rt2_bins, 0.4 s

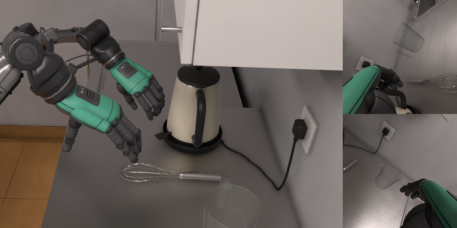R 585 -183 318, 0 0 -100, 100 0 0, 96, tips 15 -12 123, 21 106 124, 4 106 125, -13 107 122, -28 104 102. L 656 121 181, 32 13 -94, -67 73 -13, 52, tips 15 -13 124, 21 -80 125, 4 -81 125, -12 -81 122, -27 -83 109. Camera 659 -763 821, 6 80 -59, 100 -4 6

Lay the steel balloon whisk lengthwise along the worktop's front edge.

0 128 128 128 128 128 128 0 128 128 128 128 128 128 128 128 128 128 128 128 128 128 128 163 104 92 147 112 75 116 128 128 128 128 128 128 128 128 128 128 128 128 128 128 128
